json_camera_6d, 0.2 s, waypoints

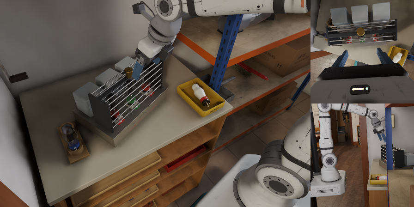R -26 -110 648, -30 50 81, 59 -57 57, 89. Camera 649, 3 -70 -72
{"arm": {"position": [-0.026, -0.110, 0.648], "rotation": [-0.748, -0.653, 0.123, 0.590, -0.569, 0.573], "gripper": 0.089}}

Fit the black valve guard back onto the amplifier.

{"arm": {"position": [0.011, -0.100, 0.621], "rotation": [-0.749, -0.650, 0.127, 0.590, -0.568, 0.574], "gripper": 0.110}}
